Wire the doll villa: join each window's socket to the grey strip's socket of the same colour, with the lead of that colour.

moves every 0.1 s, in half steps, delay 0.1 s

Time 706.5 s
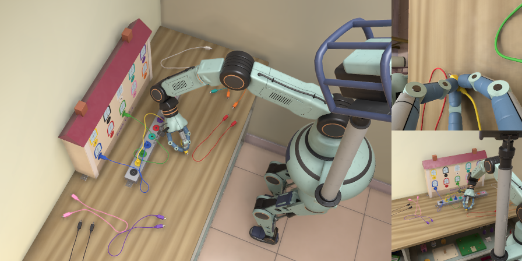C561 R501897452534573441463568564004t500494644i511504645m489504645e543795470

R500482500m519493488
Ri482493489
R500498500498500499500
Ri481493488m520493488
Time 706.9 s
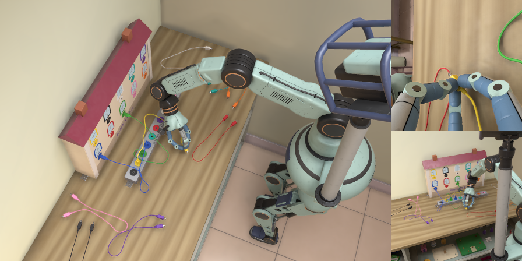C561 R501894452534573441463568563004t500494643i511504645m489504645e544793470

Rt500509495i480493488
R498498499498502499500t500512493i476491484m524491484
R494482498494514495500t500518487i469486475m532486474
R489466494489528488500t500519487i468486474m533486473
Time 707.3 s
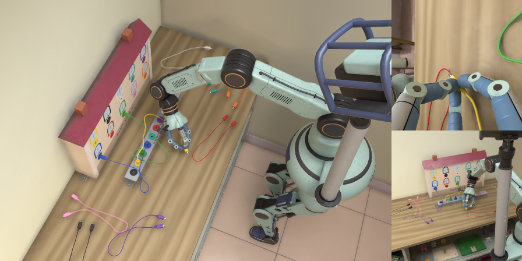C561 R501893451534572439465569563003t500495643i511504645m489504645e544793470

R479454485481542482500i467486473m533486472
R469452478476552478500
R459454471476556475500t500517488
R454458468476558475500
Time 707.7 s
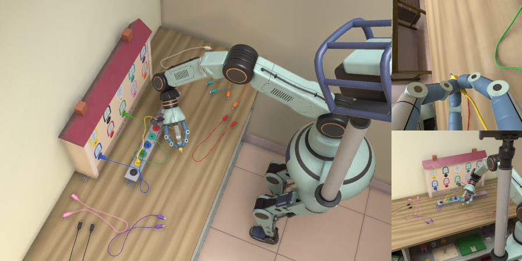C561 R495883447520559422496581559002t500496642i511503645m489503645e545791474

R448462465473560476500
R447464467473560476500m533487472
R445464466473560476500
R444466467475560477500
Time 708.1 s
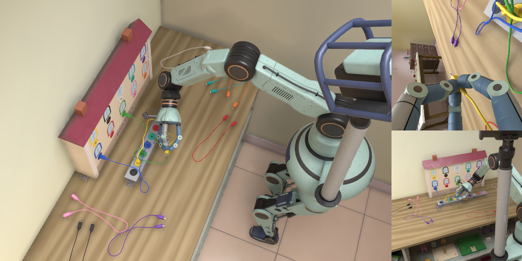C561 R482873439488539409538587532002t500496642i511503645m489503645e547787475

R443468469475560477500i466487472m534487472
R442470470476558475500
R439470471476558475500
R436470474475560477500
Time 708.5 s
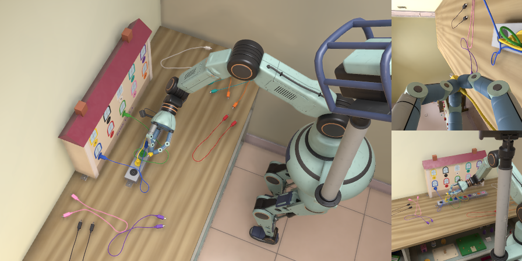C561 R468865432455528415560580495002t500496642i511504645m489503645e548781470

R436470481476560475500t500516489
R436472484476560475500
R432470486476560475500
R431472490476560475500
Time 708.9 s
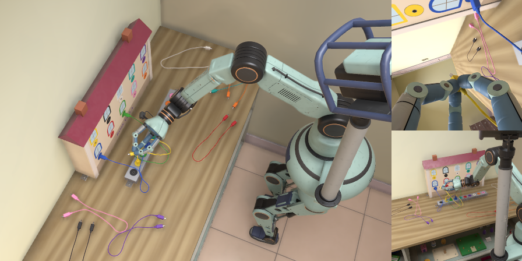C561 R453859430427525436562564454002t500496642i511503645m489503645e550774461

R433476497476558475500
R435480501479554478500
R445484504482546480500t500515490i465487471m535487471
R455488505486538486500
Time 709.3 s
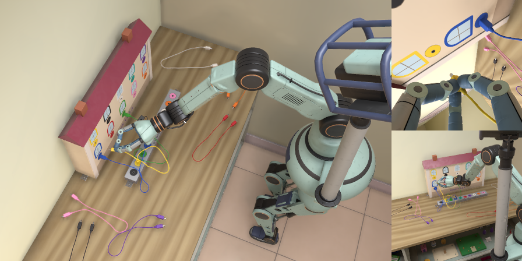C561 R439854431412530463547544423002t500496642i511503645m489503645e551770452

R462492505490528490500
R469496506494518492500
R482498503
R493498502500504500500
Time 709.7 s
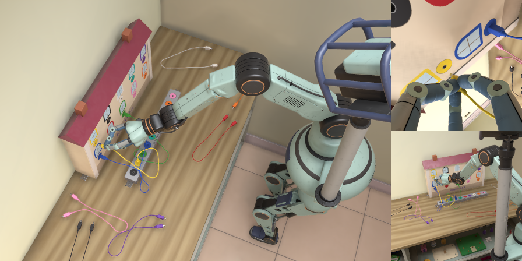C561 R432853432409534474538536415002t500496642i511504645m489503645e550771449

hold
Rt500514491i465487470m535488470
hold
hold
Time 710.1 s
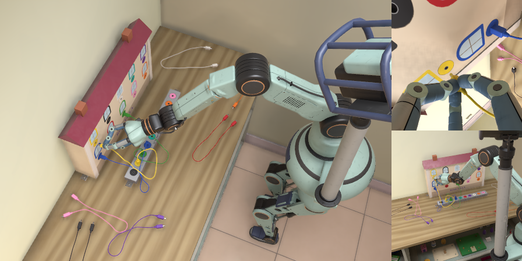C561 R432853432409534475537537415002t500496643i511503645m489503645e550771448

R500502503502506501500i464488470m536488470
R499504507502512504500
R496504505502510504500t500513491
R492502504i464487469
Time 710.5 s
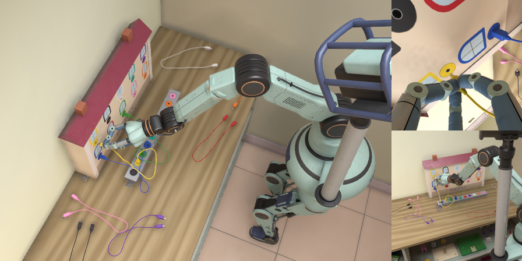C561 R432854433407532480532538413002t500496643i511504645m489504645e550771448

R492500504
R495500503
R495500503t500513492i464488469m536488469
R493500502
